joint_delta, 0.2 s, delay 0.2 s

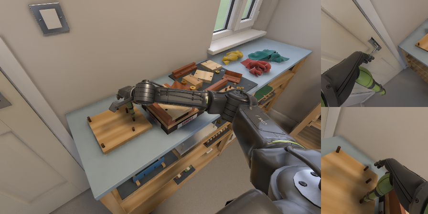R joints 67 38 -73 102 30 -63 58, 594 -116 65, 27 4 -96, 94 18 27, 96, tips 16 -12 123, 24 106 124, 7 106 125, -10 40 66, -21 39 59. L joints 109 64 -72 102 83 -93 36, 479 328 318, 0 0 -100, -100 0 0, 96, tips 15 12 123, 21 -106 124, 4 -106 125, -13 -107 122, -28 -104 102. Torso joints 339. Base. Camera 94 -36 513, 65 -33 -68, -45 -89 0

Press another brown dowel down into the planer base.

R482502496503467513518500t505502501m500500500r500500500l500500500 L500499500498500500499500 B500500500
